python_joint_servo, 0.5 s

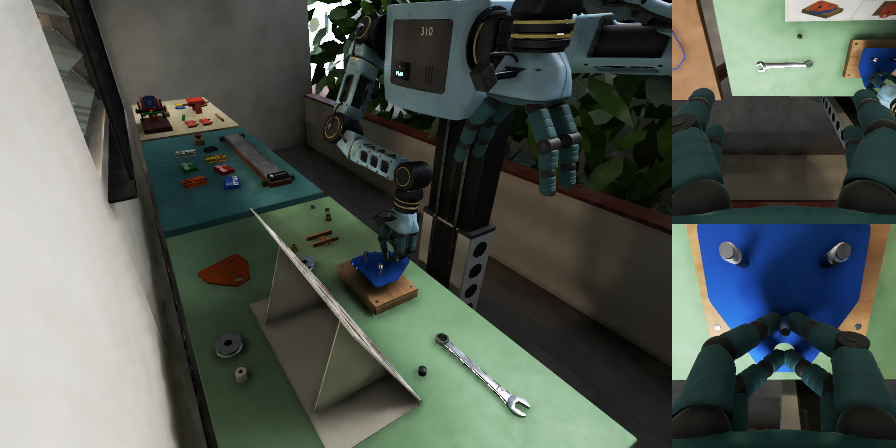R joints 28 0 -96 91 -162 89 5, 219 98 78, 17 0 -98, 1 -100 0, 2, tips 19 -8 131, 19 9 131, -19 5 130, -19 -5 130. L joints 89 106 -69 127 -77 106 -67, 302 420 451, 0 0 -100, 0 -100 0, 112, tips 19 66 131, 19 -66 131, -19 -66 131, -19 66 131. Torso joints 934. Base. Camera 705 696 620, -40 -76 -50, -88 48 -2
right.servo_j([0.489, -0.005, -1.672, 1.585, -2.830, 1.555, 0.091])
right.gripper.move(0.002)
right.move_thumb(0.019, -0.008, 0.131)
right.move_index(0.019, 0.009, 0.131)
right.move_middle(-0.019, 0.005, 0.130)
right.move_ring(-0.019, -0.005, 0.130)
left.servo_j([1.547, 1.843, -1.198, 2.217, -1.351, 1.846, -1.166])
left.gripper.move(0.112)
left.move_thumb(0.019, 0.066, 0.131)
left.move_index(0.019, -0.066, 0.131)
left.move_middle(-0.019, -0.066, 0.131)
left.move_ring(-0.019, 0.066, 0.131)
torso.move(0.934)
base.move(0.000, 0.000, 0.000)

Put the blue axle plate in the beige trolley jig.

right.servo_j([0.522, -0.012, -1.743, 1.570, -2.843, 1.534, 0.147])
right.gripper.move(0.000)
right.move_thumb(0.019, 0.006, 0.124)
right.move_index(0.019, -0.014, 0.118)
right.move_middle(-0.019, -0.013, 0.119)
right.move_ring(-0.019, 0.013, 0.119)
